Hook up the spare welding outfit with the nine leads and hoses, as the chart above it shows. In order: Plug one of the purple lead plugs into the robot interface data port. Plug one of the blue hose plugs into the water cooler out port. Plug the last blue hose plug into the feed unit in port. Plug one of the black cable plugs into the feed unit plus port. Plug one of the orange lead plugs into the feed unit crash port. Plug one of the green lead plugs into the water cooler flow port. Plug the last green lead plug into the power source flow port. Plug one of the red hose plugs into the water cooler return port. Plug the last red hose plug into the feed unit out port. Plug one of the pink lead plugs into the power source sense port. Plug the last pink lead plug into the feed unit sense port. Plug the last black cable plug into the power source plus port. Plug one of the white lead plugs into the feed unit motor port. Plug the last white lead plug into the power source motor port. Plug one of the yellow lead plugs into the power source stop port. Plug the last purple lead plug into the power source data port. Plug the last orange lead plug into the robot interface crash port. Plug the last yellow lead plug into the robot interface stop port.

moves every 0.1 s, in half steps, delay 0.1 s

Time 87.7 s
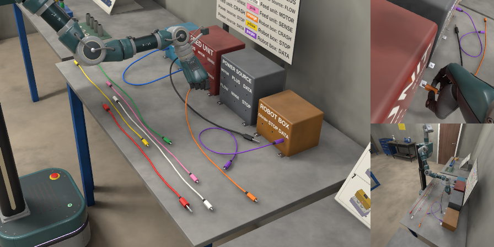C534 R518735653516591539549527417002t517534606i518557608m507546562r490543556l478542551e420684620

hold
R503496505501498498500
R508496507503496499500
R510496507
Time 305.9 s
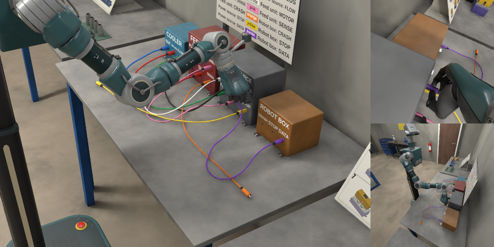C534 R549720606516591538546527416001t516536605i518558608m507546562r489544555l478542550e463685560

R510496507
R510492507
R510492509501502498500
R506494508
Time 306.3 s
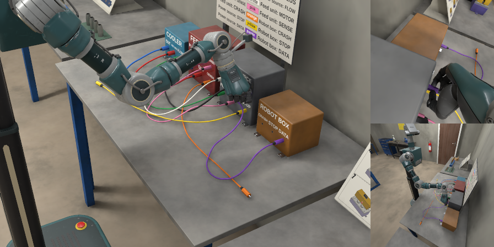C534 R550720606517591538545527415001t516536605i518558608m507546562r489544555l478542550e463684561

R503494509
R505496510
hold
hold
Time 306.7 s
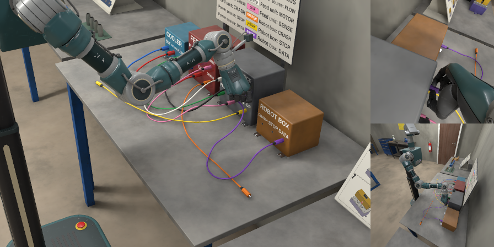C534 R550720606518591538544527414001t515536605i518558608m507546562r489544555l478542550e463684561

R501498504t506517490i504483489
R498500499500500500500t502506497i501493497
Rt500499500i500500501
R498496499i500501500
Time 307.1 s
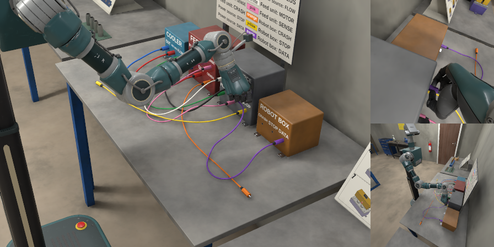C534 R550720606518591538544527414001t516536605i518558608m507546562r489544555l478542550e463685561

R494474492t500498500i500502500
R490454476498504499500t500497500i500502499
R481456436497520497500t500494500i499506499m500499502r500499501l500499501
R476476397495538494500t501495501i499506500m500498506r501496503l501497503
